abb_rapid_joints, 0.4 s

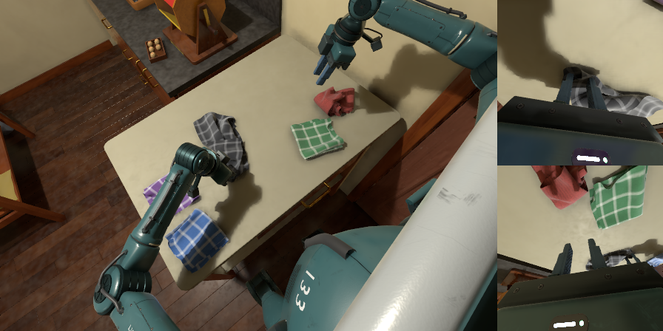R joints 88 66 -80 90 100 -84 -36, 506 -346 988, 16 27 -95, -87 50 0, 31. L joints 59 25 -68 95 68 -80 -19, 473 22 846, 8 -33 -94, 99 17 2, 26. Torso joints 368. Base. Camera 153 85 1505, 41 -17 -90, -56 -83 -9
T_ROB_R: MoveAbsJ [87.8,65.9,-79.6,89.9,99.6,-83.8,-36.2], vmax, fine, tool0;
T_ROB_R: g_MoveTo 30.8;
T_ROB_L: MoveAbsJ [59.1,25.4,-67.8,95.0,68.1,-80.0,-18.6], vmax, fine, tool0;
T_ROB_L: g_MoveTo 26.4;
Set_torso [368.4];
Set_base [0.0,0.0,0.0];

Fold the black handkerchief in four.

T_ROB_L: MoveAbsJ [58.2,31.3,-67.1,98.9,73.1,-80.8,-30.6], vmax, fine, tool0;
Set_base [0.1,-0.1,0.0];
